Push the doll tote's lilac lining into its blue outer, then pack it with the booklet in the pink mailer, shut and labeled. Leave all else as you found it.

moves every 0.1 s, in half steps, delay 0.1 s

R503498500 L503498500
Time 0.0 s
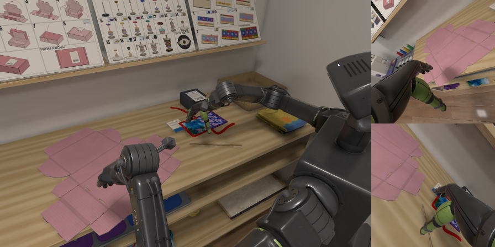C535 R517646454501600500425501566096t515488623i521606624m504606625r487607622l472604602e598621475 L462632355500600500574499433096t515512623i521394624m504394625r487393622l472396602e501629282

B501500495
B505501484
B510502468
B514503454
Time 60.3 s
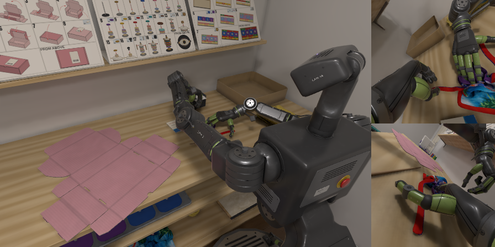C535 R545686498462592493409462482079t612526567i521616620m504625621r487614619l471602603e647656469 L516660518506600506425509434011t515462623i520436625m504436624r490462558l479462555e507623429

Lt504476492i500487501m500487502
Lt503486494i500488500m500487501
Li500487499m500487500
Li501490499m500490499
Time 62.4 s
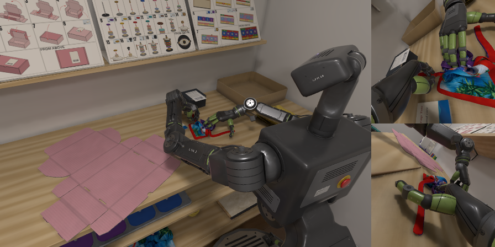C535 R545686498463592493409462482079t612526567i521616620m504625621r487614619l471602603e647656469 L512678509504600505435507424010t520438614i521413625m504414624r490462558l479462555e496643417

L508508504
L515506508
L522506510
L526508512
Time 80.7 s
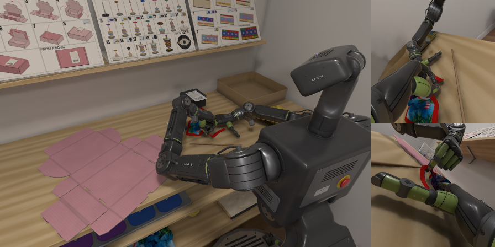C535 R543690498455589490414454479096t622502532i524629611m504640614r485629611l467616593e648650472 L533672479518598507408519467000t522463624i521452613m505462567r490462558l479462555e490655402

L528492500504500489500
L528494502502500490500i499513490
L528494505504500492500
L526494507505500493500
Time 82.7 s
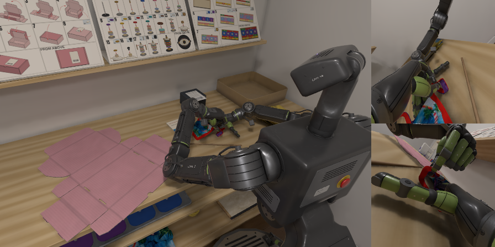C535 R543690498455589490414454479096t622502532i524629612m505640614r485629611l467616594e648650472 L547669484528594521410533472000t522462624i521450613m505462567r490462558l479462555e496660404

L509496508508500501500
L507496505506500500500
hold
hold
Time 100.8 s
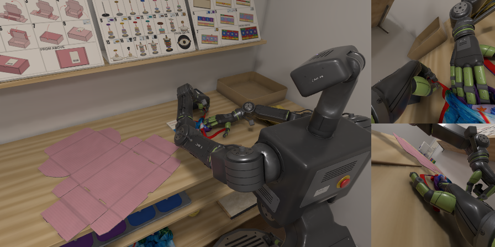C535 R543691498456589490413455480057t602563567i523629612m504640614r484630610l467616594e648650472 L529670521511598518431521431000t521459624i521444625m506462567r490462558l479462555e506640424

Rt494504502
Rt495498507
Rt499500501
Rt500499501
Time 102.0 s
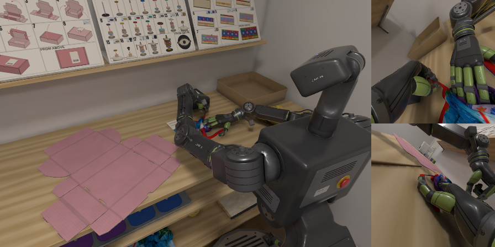C535 R543691498456589490413455480048t587572576i523629612m504640614r484630610l467616594e648650472 L529670521511598518431521431000t521459624i521444625m506462567r490462558l479462555e506640424

hold
Rt500501499
Rt486509504
Rt483515498
Rt484513496
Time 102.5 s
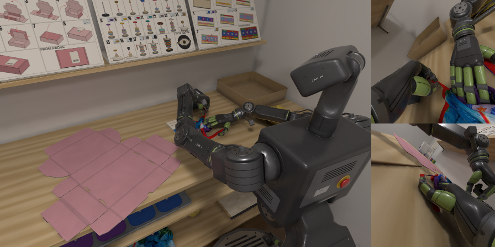C535 R543691498456589490413455480043t580577578i523629612m504640614r484630610l467616594e648650472 L529670521511598518431521431000t521459624i521444625m506462567r490462558l479462555e506640424

Rt484509494
Rt485505496
Rt487503497
Rt492501498
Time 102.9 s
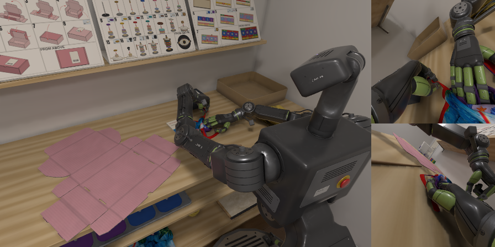C535 R543691498456589490413455480030t558589571i523629612m504640614r484630610l467616594e648650472 L529670521511598518431521431000t521459624i521444625m506462567r490462558l479462555e506640424

hold
hold
hold
hold
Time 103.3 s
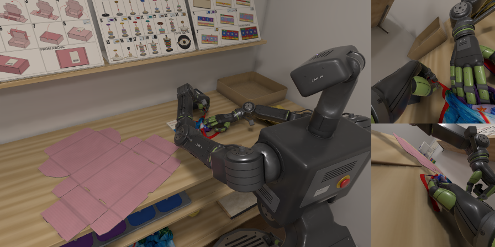C535 R543691498456589490413455480030t554590570i523629612m504640614r484630610l467616594e648650472 L529670521511598518431521431000t521459624i521444625m506462567r490462558l479462555e506640424

Rt518488511
Rt524483511
Rt520484510
Rt510490505
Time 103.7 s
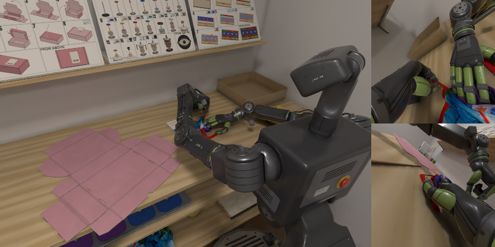C535 R543691498456589490413455480042t573578580i523629612m504640614r484630610l467616594e648650472 L529670521511598518431521431000t521459624i521444625m506462567r490462558l479462555e506640424

Rt504496503
Rt501497502
Rt499496502
Rt502491503
Rt504488503
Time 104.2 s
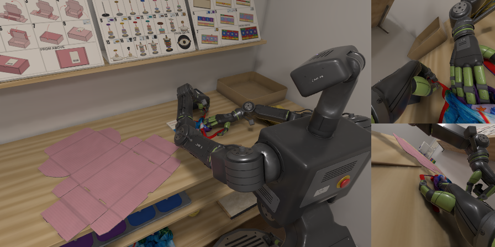C535 R543690498456589489413455480047t577572582i523628612m504640614r484630611l467616594e648650473 L529670521511598518430521431000t521459624i521444625m506462567r490462558l479462555e506640424

Rt506486503
Rt505487502
hold
Rt501494502
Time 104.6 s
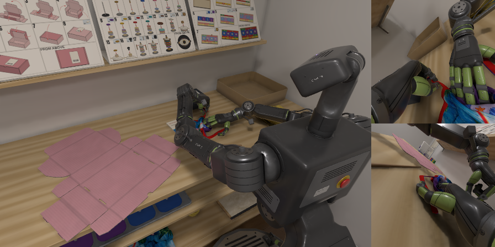C535 R543690498457590489413456481053t580565582i523627613m504640614r484629611l467616594e647650473 L529670521511598518430521431000t521458624i521444625m506462567r490462558l479462555e506640424

Rt498498501
Rt499499501 L502496499
R503504497506498500500t499499500 L500492497
R503498497507500499500t501498501 L502488496
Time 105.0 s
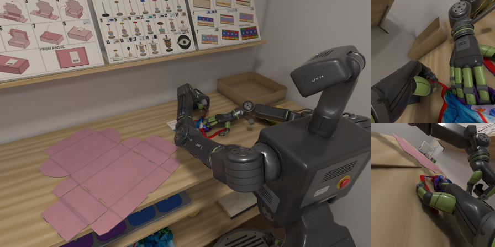C535 R543690498457590489412456480054t579565580i523628613m504640614r484629611l467616594e648650473 L529669521511598518430521431000t521458624i521444625m506462567r490462558l479462555e505640424

R502488496507500499500t501498500 L502482493
R503480495507498499500 L502478493
R503474495507498499500t500499501e509480508 L501476492
R502472496506500500500t499499503 L502476490
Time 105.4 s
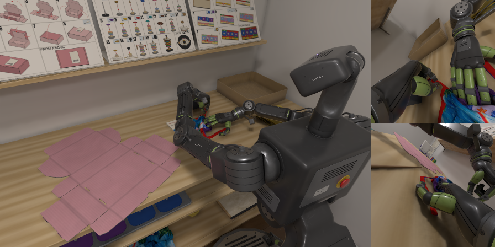C535 R543688498458590493412457478055t579563580i524627613m504640614r485629611l467616594e650647474 L529666520511598518431521431000t521458624i521444625m506462567r490462558l479462555e504639424

R500472497506500500500t498499503 L504478492
R502478496506500500500 L502480493
R500482497 L500484494
R500490497
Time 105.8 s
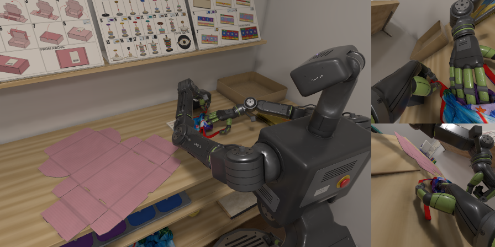C535 R544683498457590496412458477056t578562583i524627613m504640614r485629611l467616594e652644475 L529662519511598518430521431000t521458624i521444625m506462567r490462558l479462555e503638424

L500496497
hold
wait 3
Rt496498507
Rt494498511
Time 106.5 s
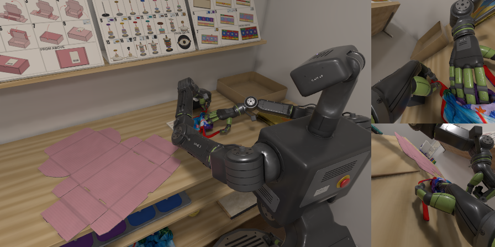C535 R544682498457590496412458477056t577562583i524627613m504640614r485629611l467616594e652644475 L530661519511598518430521431000t521458624i521444625m506462567r490462558l479462555e503638424

Rt495500509
Rt499501505
Rt503499503
Rt504498503
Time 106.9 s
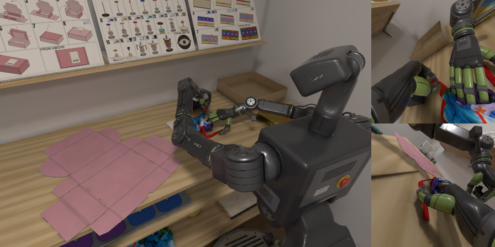C535 R544682497457590496412458477058t574560595i524627613m504640614r485629611l467616594e652644475 L530661519511598518431521431000t521458624i521444625m506462567r490462558l479462555e503638424

Rt503498502
Rt502498501
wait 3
Rt500501500
Rt496506499
Rt492504503
hold
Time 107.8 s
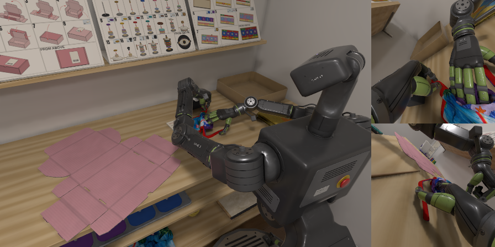C535 R544682497457590496412458477058t575560597i524627613m504640614r485629611l467616594e652644475 L530661519511598518430521431000t521458624i521444625m506462567r490462558l479462555e503638424

Rt495500503
hold
Rt500499501
Rt502499500
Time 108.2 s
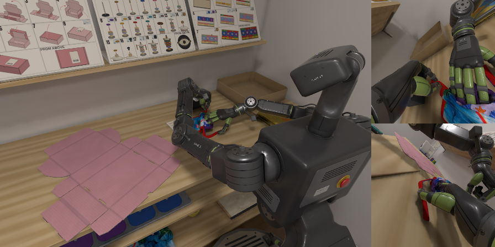C535 R544682497457590496412458477057t569561600i524627613m504640614r485629611l467616594e652644475 L530661519511598518430521431000t521458624i521444625m506462567r490462558l479462555e503638424

Rt503499500
Rt503499500
Rt503499500
Rt503498500
Rt503499500
Rt502499499
R500496497 L500496497
R499492498t501501498 L500494497
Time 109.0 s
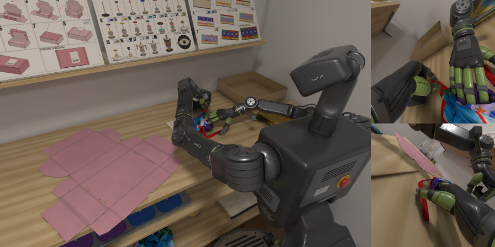C535 R544682498457590496412458477060t575558600i524627613m504640614r485629611l467616594e652644475 L530661519511598518430521431000t521458624i521444625m506462567r490462558l479462555e503638424

R500488500t499503498 L499490498
R500484500t499503498 L499484498
R500480500t499503498 L500480500
R499482498t499503498 L500482500
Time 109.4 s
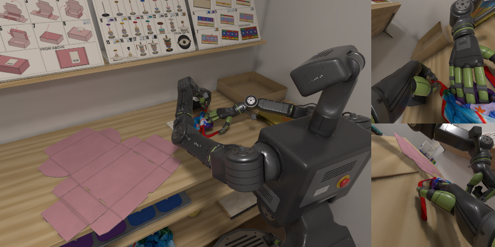C535 R544680498457590496412458477057t575561598i524627613m504640614r485629611l467616594e652643475 L529659519511598518431521431000t521458624i521444625m506462567r490462558l479462555e503637424

R499486498 L502486499
Rt500502498
L500496497
Rt501501499
